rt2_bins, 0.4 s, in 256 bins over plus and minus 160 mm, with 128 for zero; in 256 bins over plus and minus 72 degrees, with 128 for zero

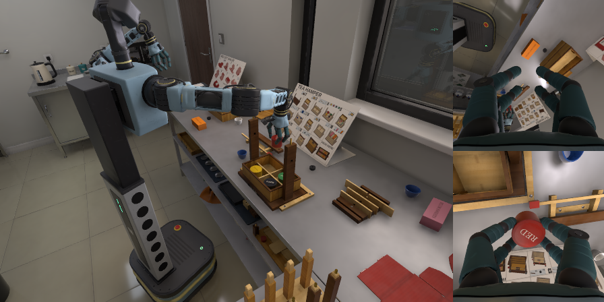R 496 -408 131, 4 12 -99, 40 91 13, 35, tips 19 -25 130, 19 25 130, -19 26 131, -19 -26 130. L 412 297 400, 23 -18 -96, 93 32 16, 22, tips 19 19 131, 19 -19 131, -19 -19 131, -19 19 131. Base. Camera -385 -992 753, 57 61 -54, 69 -72 -9

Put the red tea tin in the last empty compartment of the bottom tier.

0 57 113 126 127 128 132 209 128 128 128 128 128 128 128 128 128 128 128 128 128 127 128 128 128 128 205 128 128 128 128 128 128 128 128 128 128 128 128 128 128 128
